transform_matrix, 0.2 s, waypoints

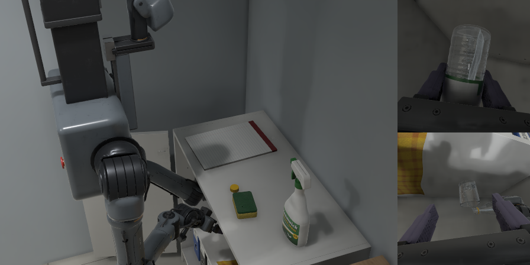R 383 69 156, 63 32 -71, -46 89 0, 94. L 552 330 104, 75 52 -41, 39 15 91, 58. Base. Camera -56 -1197 1547, 24 77 -59, 95 -31 -3
right matrix: -0.626 -0.461 0.629 0.383 -0.329 0.887 0.323 0.069 -0.707 -0.005 -0.707 0.156; gripper: 0.094
left matrix: -0.535 0.393 0.748 0.552 0.840 0.149 0.522 0.330 0.094 0.907 -0.410 0.104; gripper: 0.058
base: 0.000 0.000 0.000

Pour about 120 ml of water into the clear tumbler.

left matrix: -0.535 0.396 0.747 0.552 0.838 0.137 0.528 0.330 0.106 0.908 -0.405 0.106; gripper: 0.053
